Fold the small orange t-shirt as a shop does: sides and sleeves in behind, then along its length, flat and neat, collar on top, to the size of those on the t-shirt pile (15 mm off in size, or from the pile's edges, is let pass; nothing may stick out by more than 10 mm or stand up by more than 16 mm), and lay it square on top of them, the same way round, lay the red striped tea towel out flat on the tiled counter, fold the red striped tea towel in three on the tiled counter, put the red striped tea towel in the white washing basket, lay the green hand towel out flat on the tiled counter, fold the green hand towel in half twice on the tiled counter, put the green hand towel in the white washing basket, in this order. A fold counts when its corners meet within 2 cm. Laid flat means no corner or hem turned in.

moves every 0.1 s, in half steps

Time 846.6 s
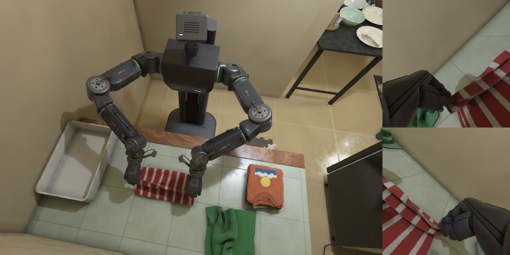C562 R443743306497599487483487402000t512541602i519543606m504535604r490538602l477540592e402685394 L503743295497599487520513597000t512458603i518461604m502458607r489462602l477460592e574685361

R502490512
hold
hold
hold
hold
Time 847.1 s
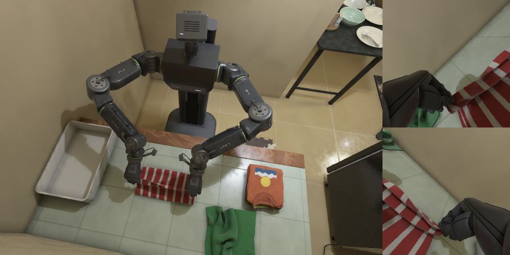C562 R443742307498599486483486402000t512541602i519543606m504535604r490538602l477540592e401685394 L503742296497599487520514597000t512458603i518461604m502458607r489462602l477460592e574685361

hold
hold
hold
R501500503 L501500503
R502502512497500501500 L502502512497500501500
R504504521493500501500 L504504521493500501500
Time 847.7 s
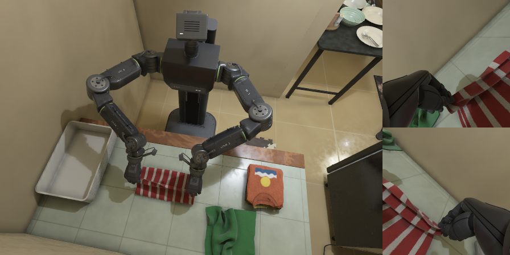C562 R443742308497599486483486403000t512541602i519543606m504535604r490538602l477540592e401685395 L503742296497599486520514597000t512458603i518461604m502458607r489462602l477460592e575685361

R504506530490500502500 L505506528490502502500
R504510532488500502500 L507508534488502502500
R505512535488498502500 L507512534488502503500
R505514535487498501500 L507514535486500503500
R507516535486498503500 L507516534486500503500
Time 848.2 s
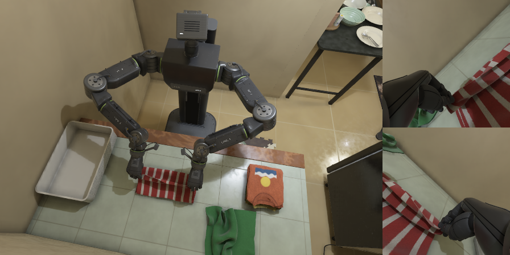C562 R444744313496598479484478404000t512541602i519543606m504535604r490538602l477540592e397687398 L504744302496598479520522596000t512458603i518461604m502458607r489462602l477460592e579687362

R505518535486500503500 L507518535486502503500e515510504
R505518535486500503500e487516510 L507520534486502503500e518516503
R504520532484498502500e487516510 L506520533485502504500e516520503
R504520530484498502500 L507520529485500504500e513522501
R505522528484498502500 L506520527485500504500
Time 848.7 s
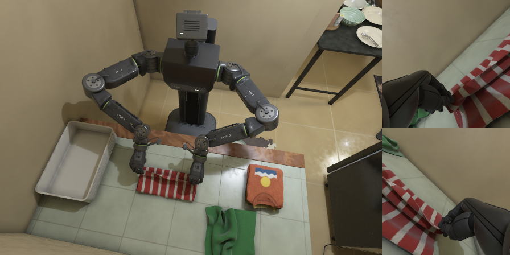C562 R445748320495594467485466407000t512541602i519543606m504535604r490538602l477540592e394690400 L505748309493594467520533592000t512458603i518461604m502458607r489462602l477460592e583690363

R504520526486500503500 L505520524486500503500
R504520521487500501500 L504520521486500503500
R503518519488500502500 L503518519488500502500
R504516517490500502500 L504516517490500502500
R502510512493500501500
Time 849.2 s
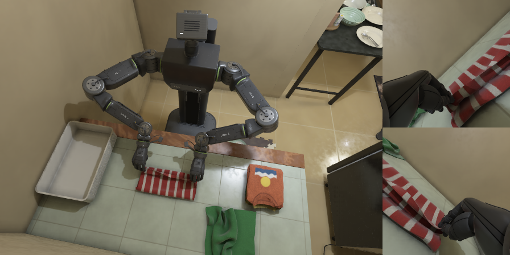C562 R446752324494591459486458410000t512541602i519543606m504535604r490538602l477540592e392695402 L506752312491591459519542589000t512458603i518461604m502458607r489462602l477460592e585695363

hold
hold
hold
hold
R501492494 L500492496
R499486487 L497486488498500499500
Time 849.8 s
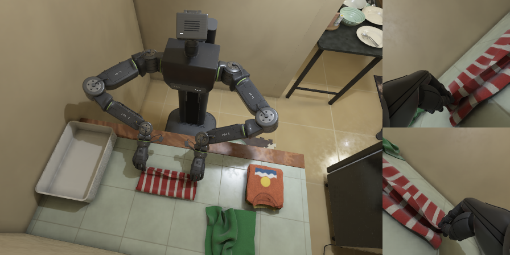C562 R446753324493590457486456411000t512541602i519543606m504535604r490538602l477540592e392696402 L506753313491590458519543588000t512458603i518461604m502458607r489462602l477460592e585695363

R496480479 L494480478
R496476474 L494478473
R496474470 L493476471
R494474467 L494476469
R494476467e514484488 L494476469e486484496
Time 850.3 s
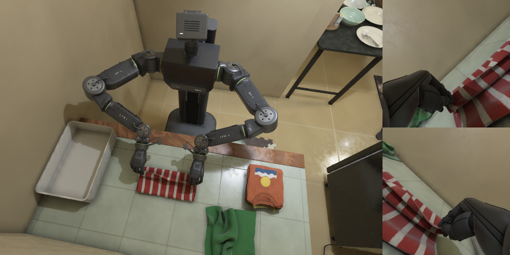C562 R445749318493590457486456411000t512541602i519543606m504535604r490538602l477540592e393694400 L505749307491590457519544588000t512458603i518461604m502458607r489462602l477460592e583694363

R493478466 L494478469
R493480471 L493480471
R493484475 L495482476
R496488483 L496488485
hold
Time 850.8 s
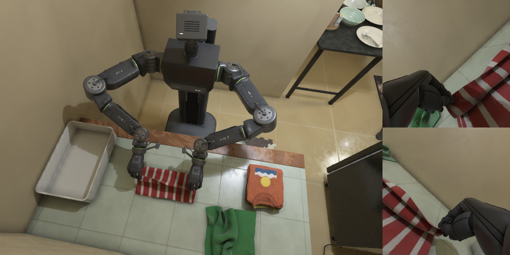C562 R443745312493590457486456411000t512541602i519543606m504535604r490538602l477540592e395692399 L503745301491590457519544588000t512458603i518461604m502458607r489462602l477460592e581691362

hold
hold
hold
R501502507496500500500 L501502507496502500500
R503506514493500501500 L503506512493502501500
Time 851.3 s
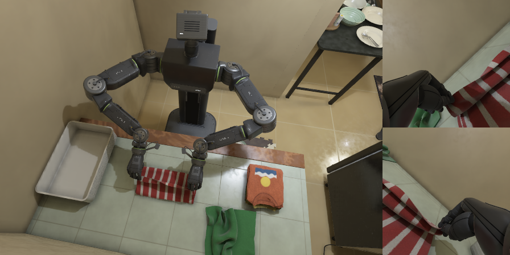C562 R443745312493590456486456411000t512541602i519543606m504535604r490538602l477540592e395692399 L503745301491590457520544587000t512458603i518461604m502458607r489462602l477460592e581691362

R503510519490502502500 L504510517490500502500
R502512520488502502500 L505512519489500504500
R503514523488500502500 L505514519488500503500
R503516523487500501500 L507516520488500503500
R504518526486500503500 L506518522486500503500
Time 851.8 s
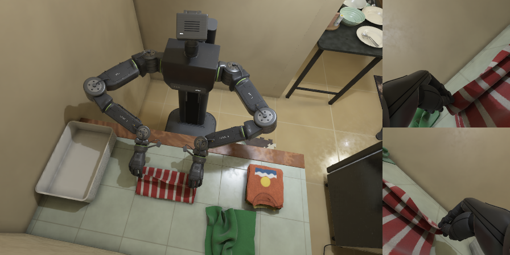C562 R444747315492586450486449415000t512541602i519543606m504535604r490538602l477540592e393696400 L504747304489586451519551584000t512458603i518461604m502458607r489462602l477460592e583695362

R505520524486500503500 L504518521486500503500
R505520524488500503500e498520499 L503520523488500503500e498520499
R503520523488500502500e501520498 L504520521488500503500
R504518521488500502500 L503518519488500503500
R503516519489500500500 L504516517490500502500
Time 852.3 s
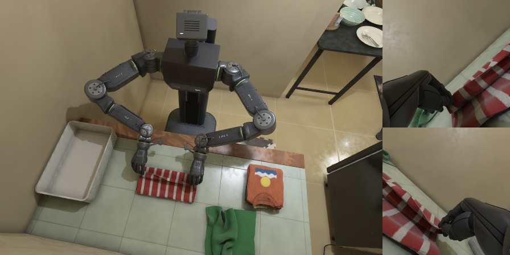C562 R445751319490581442487441420000t512542602i519543606m504535604r490538602l477540592e392700401 L505751308487581443518559579000t512458603i518461604m502458607r489462602l477460592e584700362

R503510514 L502510512
R501504507496500500500
hold
R501500503
hold
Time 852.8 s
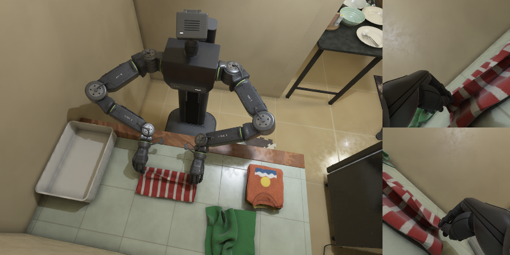C562 R445753321490578439487438423000t512542602i519543606m504535604r490538602l477540592e392702401 L505753309487579440517562577000t512458603i518461604m502458607r489462602l477460592e584701362

hold
R502500505 L501500503
R501500509
R502500512502500501500 L502502505
R501500513
R503500514 L502502505
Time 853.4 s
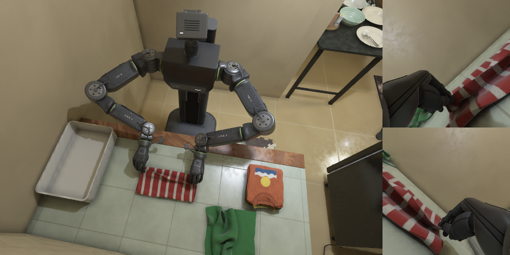C562 R445753322490579439488439422000t512543601i519543606m504536604r490538602l477540592e392703401 L505753309487579440517562577000t512458603i518461604m502458607r489462602l477460592e584701362

R503502514
hold
hold
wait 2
L501500503498500499500
R500496504t505519487i497483491m501496496r500503500l499502500 L500498504t505476485i497515492m502510494r500497500l500498501
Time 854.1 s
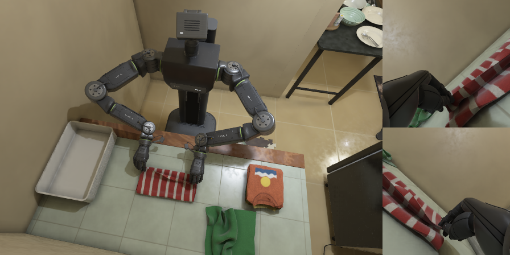C562 R446754324490579440488439422000t512544601i519543606m504536604r490538602l477540592e391703402 L505754310487579440517562577000t512458603i518461604m502458607r489462602l477460592e584702362

R501496507t502501498i498496497m499509502r500507500l498508501 L501498509t503495496i500500499m501498498r500493500l498491501
R500494511t501481503i500511500m499519502r499515501l499519501 L502496512500500500500t501517502i500486501m501486500r498482500l499483501
R502494512t502475504i500513499m500519501r500518500l500519500 L503496514t500524502i500483501m501485499r499482500l500483500
R503496514502498501500t502469505i499518499m500515501l501513499 L504496515503500499500t501527502i500483500m501485498r501487500l501489499
R504496515503498499500t501480502m501510500r501508499l501505499 L504496515t500514501i499490500m501493499r501494500l501494499
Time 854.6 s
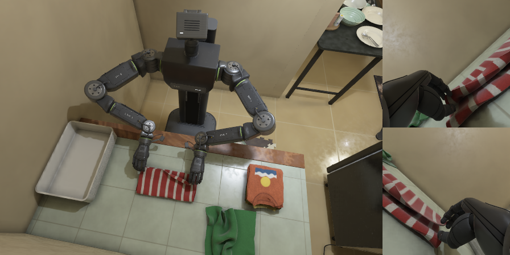C562 R446753326490579440488439422020t513523604i518556605m502555605r489557602l476560592e391703403 L505753312487579440517562577022t513478604i519444605m503442605r489443602l476441592e584702363

R503496514t500494500i499505500m501505500l501502499 L504496517504500500500t500504501l501497499
R503496514504500500500t500502500i500499501e498490499 L504496517504500500500t500499500i499499500r500499500
R504496517504500500500 L504496517504500500500m500501500
R504496517504500500500t500508499i500499500m500498499r500496500l500496500 L503496519505500498500t500499500
R504496517505500498500t501515497i500496499m500496499 L503494519505500498500
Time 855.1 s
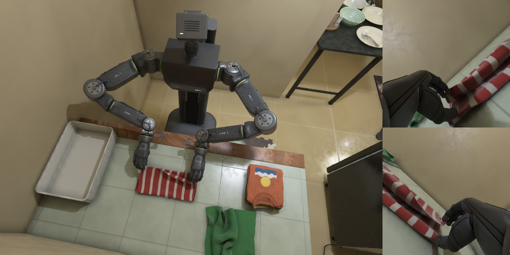C562 R446753329491581442488441420027t513520604i518560605m503559605r490559602l477561592e390701403 L506753315487581442518559579028t513481604i518440605m504440605r489440602l477438591e586701363

R504496517505500498500t500499500i500499500m500501500r500501500l500501500 L503496519505500498500
R504496517505500498500m500502501 L503496519504500500500
R504496517504500500500t499492502 L505496519504502500500e501490503
R504496517506498501500 L505494519504502500500
R504494517506498501500 L503494519505502498500
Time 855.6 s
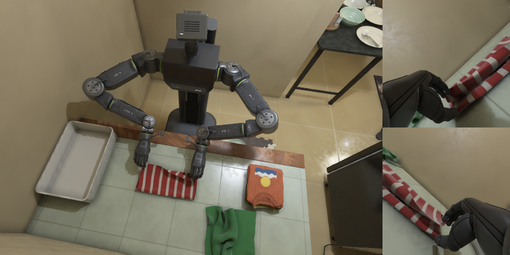C562 R447752332492583445488444418028t513519604i518559605m503559605r490560602l477561592e389701405 L507752319487583445519556581028t513481605i518440605m504440605r489440602l477438591e587700364

R502494516e499486502 L504494517505500498500
R504494517504500500500e500486500 L504496517505500498500
R502496516504500500500e499492502 L504496517504500500500
R503496514505500498500 L504496517504500500500
R503496514 L504496517504500500500
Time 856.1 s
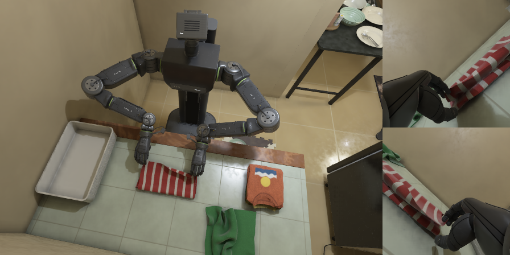C562 R447752335492585448488448416028t513519605i518559605m503559605r490560602l477562592e388699406 L507752322488585449520553583028t513481605i518440605m504440605r489440602l477438591e588698364

R503494512504498500500 L503494514
R503494512 L503496512503502499500
R502496510 L502496512503502499500
R501496507503500499500
hold
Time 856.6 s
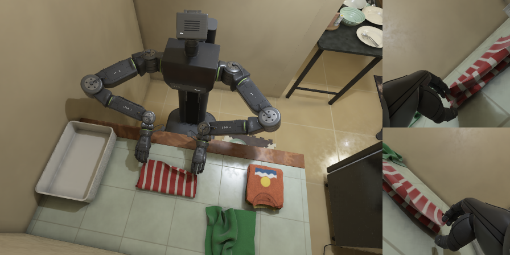C562 R448751337493586450488450414028t513519605i518559605m503559605r490560602l477562592e388698407 L508751325488586451521551584028t513481605i518440605m504440605r489440602l477438591e589697365

L501498503
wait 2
L501498503
hold
R499496497 L500494496503498499500
R499494491502500501500 L498492490
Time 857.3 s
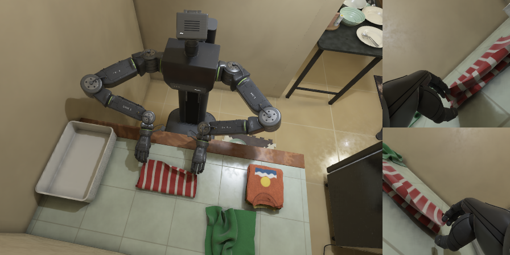C562 R448751337493587451488450414028t513519605i518559605m503559605r490560602l477562592e388698407 L508751324489587451520550584028t513481605i518440605m504440605r489440602l477438591e589697365

R497490486 L498488484504498500500
R497488481503502499500 L497488481
R496488479504502500500 L496488479504500500500
R497490477504502500500 L495488476504498500500
R496492474504502500500 L495490472504498500500
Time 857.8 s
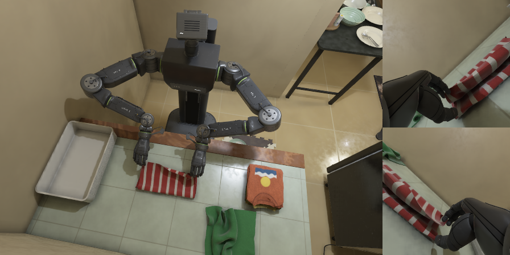C562 R447749332493588453487453413028t513519605i518559605m503559605r490560602l477562592e388696406 L507749320489588454520547586028t513481605i518440605m504440605r489440602l477438591e588695365

R496492470504502500500e509486489 L494490467505498498500
R493494466504502500500e509486489 L495492465505500498500
R494494467504500500500e512486488 L493494465505500498500
R496494474505500498500 L494496469504500500500
R497496481505500498500 L495496476504498500500
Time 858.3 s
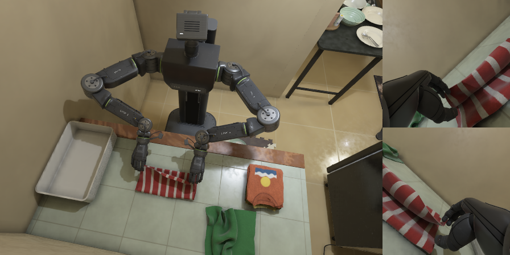C562 R446748326493590457486456411028t513519605i518559605m503559605r490560602l477562592e390694403 L506748312491590458520543588028t513481605i518440605m504440605r489440602l477438591e586694364

R499502493505500498500 L497500488504498500500
R500508500504500500500 L499504497504500500500
R501514507504500500500 L502512505504500500500e496496498
R503518512 L504518511504500500500
R504520517504500500500 L504522515504500500500
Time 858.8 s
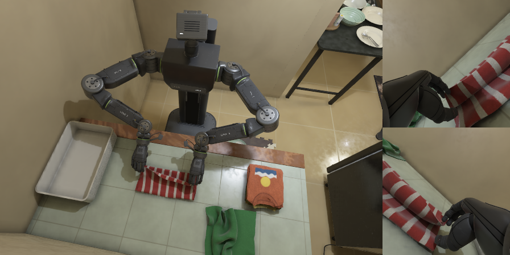C562 R446751326494591460486459410028t513519605i518559605m503559605r490560602l477562592e391694403 L506750312491592461519540590028t513481605i518440605m504440605r489440602l477438591e585693363

R503520519 L504522517
R503514514 L503516514503500499500
hold
hold
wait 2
Li500505500
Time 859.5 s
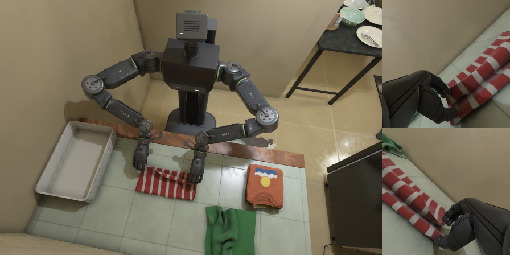C562 R446753328494592461486461409028t513519605i518559605m503559605r490560602l477562592e391696403 L506753314492592462520539590028t513481605i518440605m504440605r489440602l477438591e585695363

Li501509500
Li500511498
Li500512497
Li499512496
Li499510497
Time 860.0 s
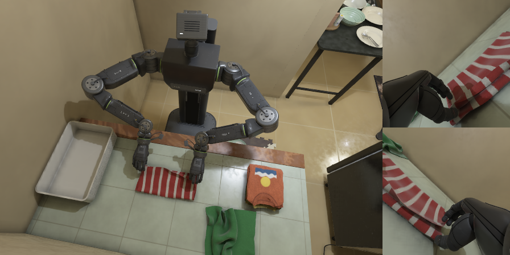C562 R446753328494592461486461409028t513519605i518559605m503559605r490560602l477562592e391696403 L506753314492592462520539590020t513481605i518456602m504440605r489440602l477438591e585695363

hold
Li500502499
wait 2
Ri500493501
Ri500490499
Ri500488498
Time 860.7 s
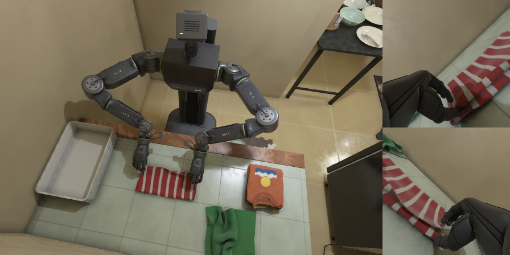C562 R446753328494592461486461409025t513519605i518554606m503559605r490560602l477562592e391696403 L506753314492592462520539590017t513481605i517462600m504440605r489440602l477438591e585695363

Ri499487496
Ri499488496
hold
hold
hold
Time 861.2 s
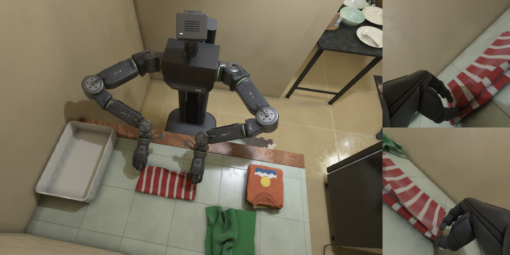C562 R446753328494592461486461409017t513519605i517538601m503559605r490560602l477562592e391696403 L506753314492592462520539590017t513481605i517462600m504440605r489440602l477438591e585695363

hold
R502500512 L502500510
R503500519 L505500519
R506500527502500501500 L505500528
R507498529503500499500 L506500533501502498500
R508498532 L505500535
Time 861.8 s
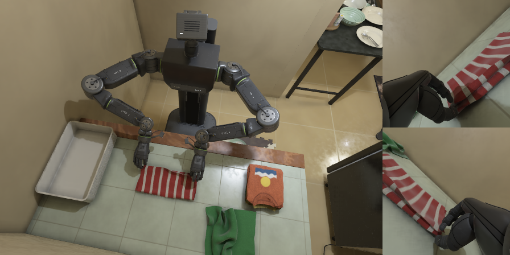C562 R447753331494592462486461409017t513519605i517538601m503559605r490560602l477562592e390696404 L507753317492592462520539590017t513481605i517462600m504440605r489440602l477438591e586695364

R508498532504498500500 L504498537503502499500
R509498530507498499500 L504498537505502498500
R512496529512496498500e498484504 L502496536510504498500e503488503
R511494526512496498500 L501494533512506497500e505482504
R511490524513494499500 L499492532512506497500e503480503
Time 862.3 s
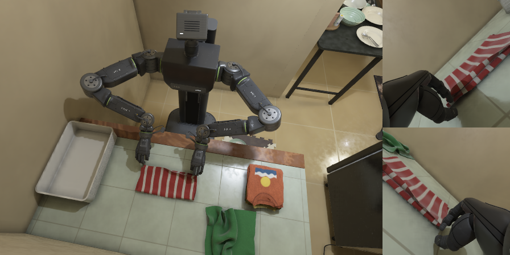C562 R449753338496594467487467407017t513519605i517538601m503559605r490560602l477562592e389694405 L507753325492594467523534591017t513481605i517462600m504440605r489440602l477438591e588694365

R513488521512496498500 L496488531512506497500
R512488518512496498500 L494486528512506497500
R511488515512496498500 L493486525512506498500
R510488513509496499500 L496488520510504498500
L496492514
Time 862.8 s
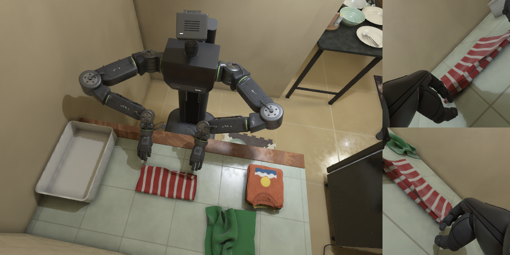C562 R451751341497597474490474404017t513519605i517538601m503559605r490560602l477562592e389691406 L506751330493596474527527593017t513481605i517462600m504440605r489440602l477438591e588690365

R504494506
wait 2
L501498503
hold
R499498502502498501500t500498500i501524505m500503500r500503500l500503500 L501496503502500501500t500502500i500476505m500498500r500497500l500497500
R497494501506496501500t500492500i501529505m500508500r500508500l500507500 L502494501506500501500t500508500i500475505m500492500r500492500l500492500
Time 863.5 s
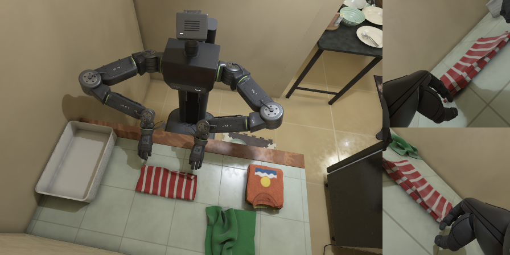C562 R452750342497597476491476403021t513518605i517544603m503560605r490561602l477562592e389691406 L506750331493597477527524593021t513481605i518456602m504440605r489439602l477438591e588690365

R496492500508494501500t500487500i500530503m500513500r500513500l500513500 L503492497510500502500t500513500i500473503m500487500r500487500l500487500
R494492499510492502500t500487500i500519500m500513500r500513500l500512499 L504490495513500501500t500514500i500481500m500487500r500487500l501490500
R494492499511490505500 L503488493513500501500
R493492497513490506500l500503499 L501490492515500500500i500494500l500498500
R491492496515490506500i500501500 L502492490515500500500l500498499
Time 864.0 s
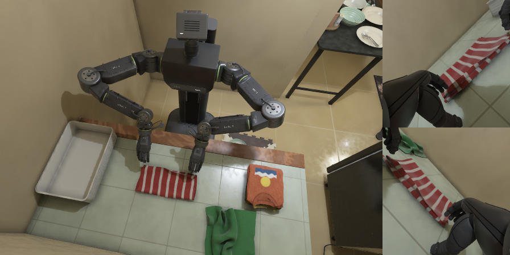C562 R450749342496598483497483402059t513504605i518576605m503575605r490576602l477577591e388688407 L506748330493599485528516595059t513497605i518425605m504425605r489424602l477424591e589688366

R492494494515488504500 L501492487517498501500
R491494492515488504500l500499500 L500492485517500501500
R491496490515488504500 L499492482517500501500
R491496485515488504500l500499501 L497494481517500501500l499497499
R492496483515488504500 L496496479519498502500e485488496
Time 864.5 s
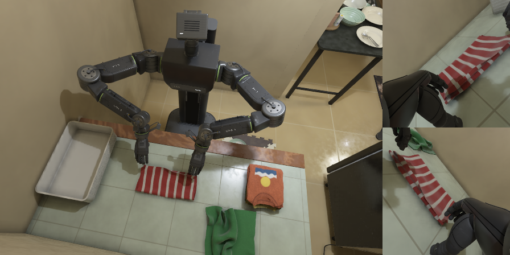C562 R448748340494600494506495400060t512503605i518576605m503576605r490576602l477577591e389685407 L506747327493600498527504596060t513498605i518424605m504425605r489424602l478425592e588686366

R492496483515488504500e513480490 L494498478516500503500
R493496482515488504500l500501500 L493500475514500502500
R492498477512490503500 L490502472510500502500
R491504470507492503500 L489508469
R491512470 L489516474
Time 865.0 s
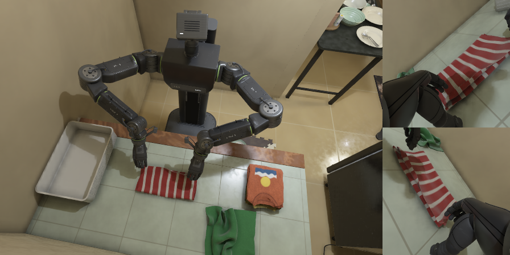C562 R446748335491600504514505401060t512503605i518576605m503576605r490576602l477577591e392682405 L504748322491599508527495596060t513498605i518424605m504425605r489424602l477424591e585685365

R492520479502498501500 L496524485
R496528489 L500528496
R499532497 L501530503
R501528503 L501526503
L501516503
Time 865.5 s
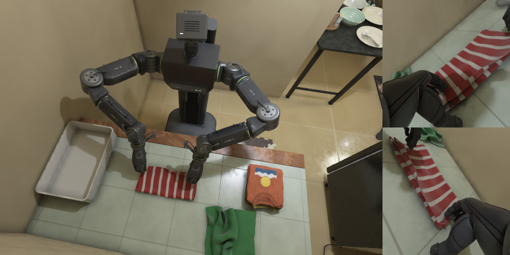C562 R445754332491599505515506401060t512503605i518576605m503576605r490576602l477577591e393685403 L504754320491599508527494596060t513498605i518424605m504425605r489424602l477424591e583689363

R501506503 L501506503
hold
hold
hold
hold
R501502503 L499502502
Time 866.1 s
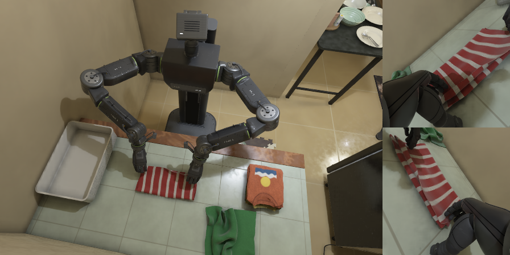C562 R445755332491599505515506401060t512503605i518576605m503576605r490576602l477577591e393686403 L504755320491599508527495596060t513498605i518424605m504425605r489424602l477424591e583689363

R501504503 L501506503
R501508503 L501508503
R501510503 L501510503
R501510503 L501510503
R501510503497500501500 L501510503
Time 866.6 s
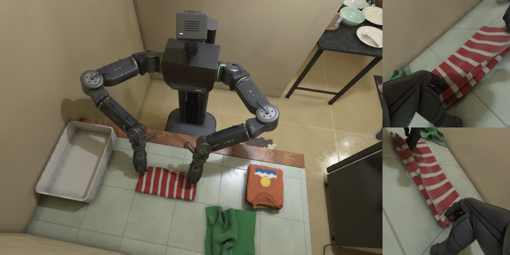C562 R445757332491599504515506401060t512503605i518576605m503576605r490576602l477577591e393687402 L504757320491599508527495596060t513498605i518424605m504425605r489424602l477424591e583690363

R501508503 L501508503
R500508504 L501508503
hold
hold
R500500500 L500500500m499500500
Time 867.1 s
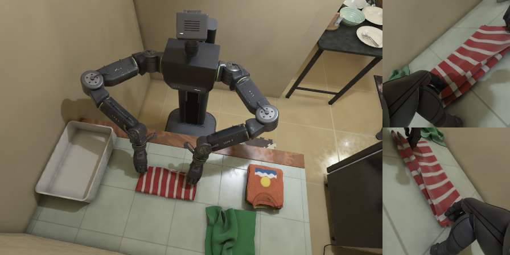C562 R445758332490599503515504401061t512503605i517576605m503576605r490576602l477577591e393688402 L504758320491599508527495596060t513498605i518424605m504424605r489424602l477424591e583691363

Ri500499500
hold
L501500503r501500500
hold
Lm500499501
hold
hold
Ri500499500 Lr499500500
R499502502
L499502502
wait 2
R499502502
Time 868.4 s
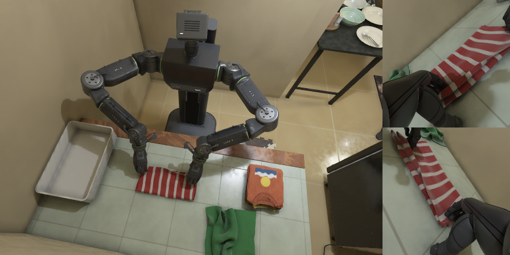C562 R445758332490599503515504401060t512503605i518576605m503576605r490576602l477577591e393688402 L504757320491599508527495596060t513498605i518424605m503424605r489424602l477424591e583691363

L501502503
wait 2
Li500511500
Li501511501
Li501515499
Li501515498
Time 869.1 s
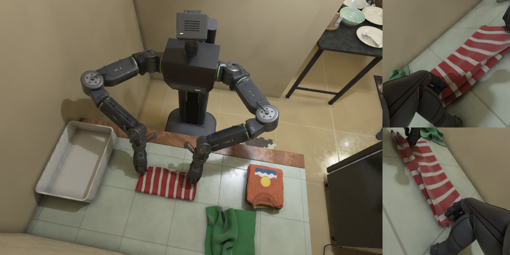C562 R445758332491600503515504401060t512503605i518576605m503576605r490576602l477577591e393688402 L504757320491599507527495596055t513498605i518436606m503424605r489424602l477424591e583691363

Li500515497
Li499513496
Li499512496
Li499511496
Li499510496
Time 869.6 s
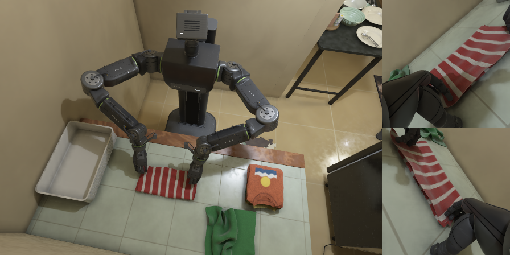C562 R445758332491600503515504401060t512503605i518576605m503576605r490576602l477577591e393688402 L504757320491599507527495596043t513497605i518460600m503424605r489424602l477424591e583691363

Rm501500500 Li499507497
hold
hold
Rm500488500
Rm499491502
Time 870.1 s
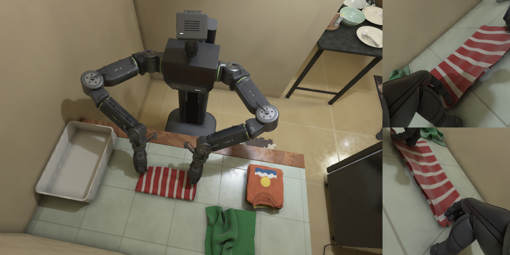C562 R445758332491600503515504401059t512503605i518575605m504573605r490576602l477577591e393688402 L504757320491599508527495596040t513497605i517465597m503424605r489424602l477424591e583691363

Rm499485497
Rm500485496
Rm500486496
R501502503m500489497
Rm500489497
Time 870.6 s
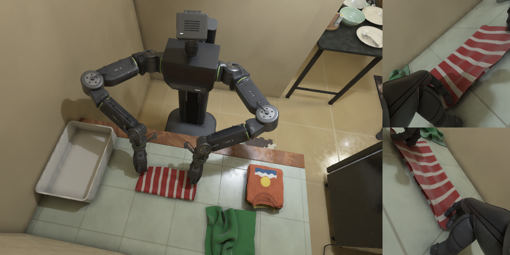C562 R445758332491600503515504401048t512503605i518575605m503552602r490576602l477577591e393688402 L504757320491599507527495596040t513497605i517465597m503424605r489424602l477424591e583691363

Rm501490497
Rm501490496
Rm501491496
Rm500494497
hold
